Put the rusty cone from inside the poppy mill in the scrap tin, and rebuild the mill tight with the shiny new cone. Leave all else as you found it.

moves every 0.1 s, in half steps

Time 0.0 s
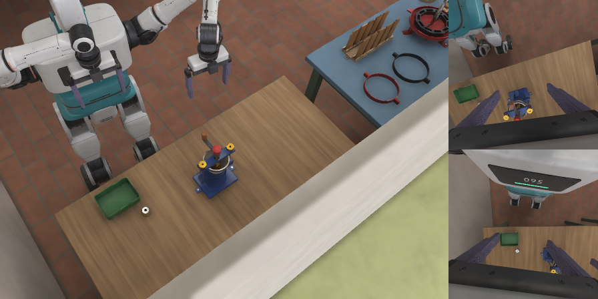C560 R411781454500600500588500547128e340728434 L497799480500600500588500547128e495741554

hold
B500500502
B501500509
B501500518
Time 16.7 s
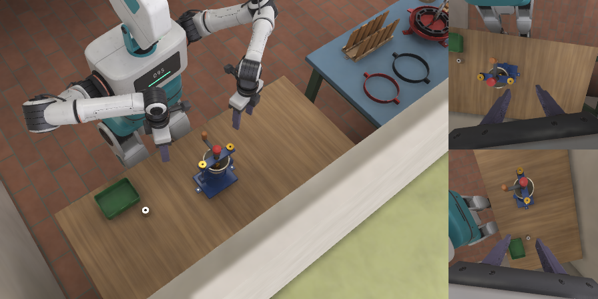C560 R462797414500600500518500402068e388735403 L526808451500600500562500578068e542747524

R480526455500572500500e476526479 L424530432499522501500
R479526453497572500493e476526482 L427536435499520501492
R479530450499574501500e476524484 L436544442500516500500
R477534449500574500494e476530482 L449550455500512500500
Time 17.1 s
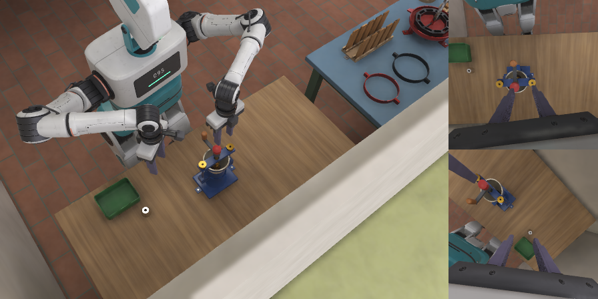C560 R457804403500600500463500407053e383740399 L510816437500600501574499568047e535749507

R477540449500570500500e475534480 L472552475
R477544452500564500500e479538479 L492550492497502500500
R486538466499546501500e486530483 L500536500
R492530483499526501500 L501522501
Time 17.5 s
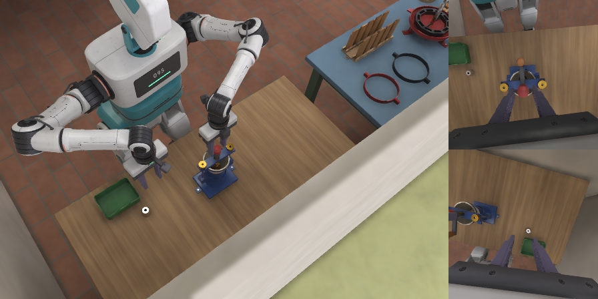C560 R453813393500600501425500434047e378748395 L506827433500600500576500565047e535753503

R497516494499512499500 L501510501
R499504499499504499497 L500504500
L500500500
hold
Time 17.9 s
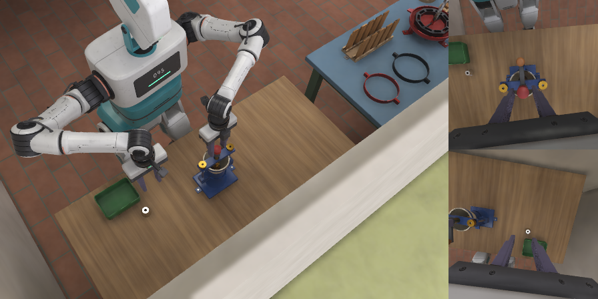C560 R453815392500600500421500438044e377749394 L506828433500600500576500566047e535754503

hold
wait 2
E500508
E500528
E499549
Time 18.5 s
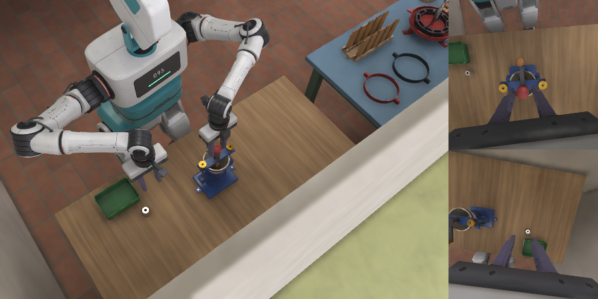C560 R453815392500600500421500438044e377749394 L506828433500600500576500566047e535753503

E499558
E499545
hold
hold
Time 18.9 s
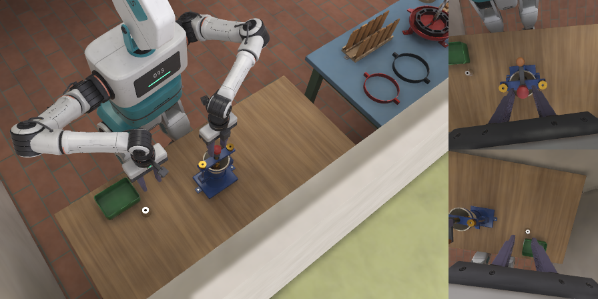C560 R453815392500600500421500438044e377749394 L506828433500600500576500566047e535753503

hold
hold
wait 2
L499500499
L499502496500500500460
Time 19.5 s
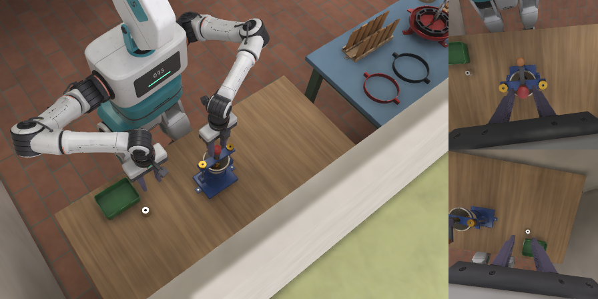C560 R453815392500600500421500438044e377749394 L506828433500600500576500566047e535753503

L500502497500500500460
L500500500500500500460
hold
L499500499500500500469
R500500500
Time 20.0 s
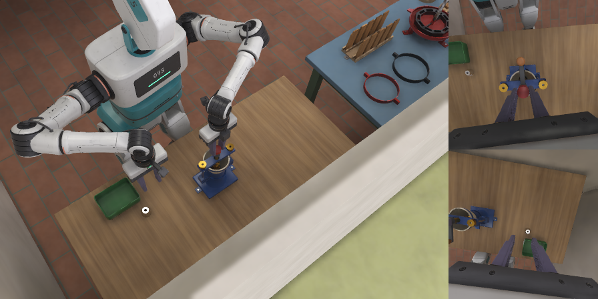C560 R453815392500600500421500438044e377749394 L506828433500600500576500566031e535754502

L500500500500492500500
L500498500500454500500
L500498500500410500500e486476503
L499498499500390500500
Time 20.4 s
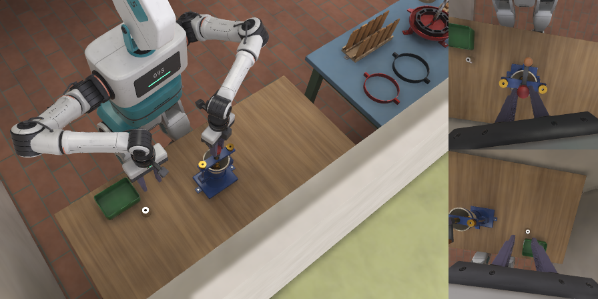C560 R453815392500600500421500438044e377749394 L506828433500600500549500587031e534751502

L499498499500388500500
L499498499500388500500e480470503
L499498499500388500500
L499498499500388500500
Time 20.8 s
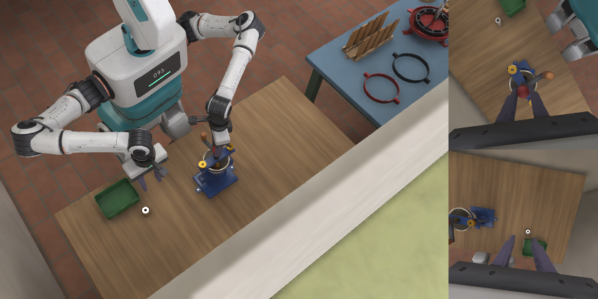C560 R453814393500600500421500438044e377749394 L506828433500600500466500594031e530745503

L499498499500390500500e475472500
L499498499500390500500
L499498499500388500500
L499498499500390500500e466472497
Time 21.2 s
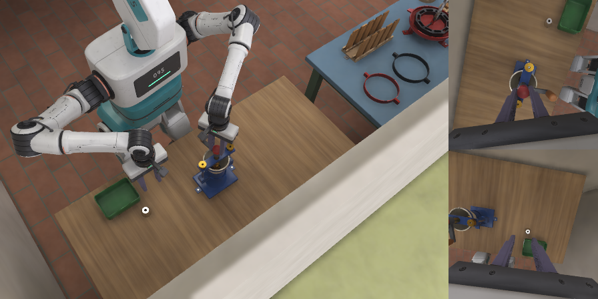C560 R453815393500600500421500438044e377749394 L506828433500600500407500537031e524740503

L499498499501390501500
L499498499501388501500
L499498499500388500500e484490496
L499498499500390500500e496498499
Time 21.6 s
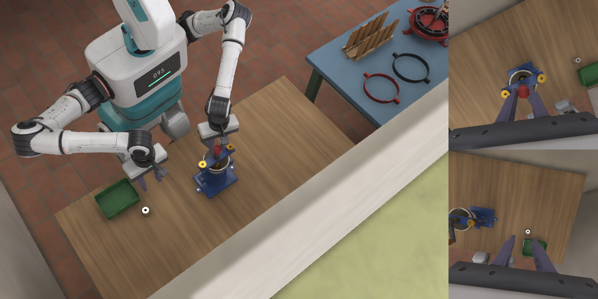C560 R453814392500600500421500438044e377749394 L506828433500600500411500455031e518735503

L499498499500390500500e500500500
L499498499500390500500e501502499
L499498499500390500500e506504500
L499498499500390500500e499500499
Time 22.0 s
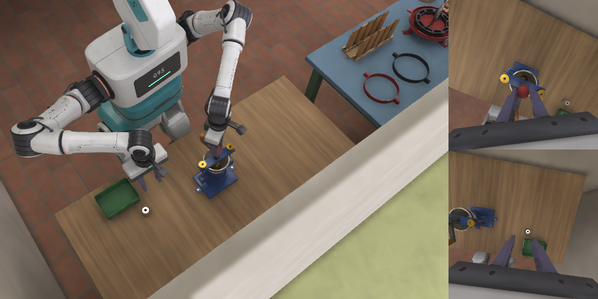C560 R453815393500600500421500438044e377749394 L506828433500600500474500403031e518735503

L499498499500388500500e497498500
L499498499500388500500e500500497
L499498499501398501512
L499498499501436501500
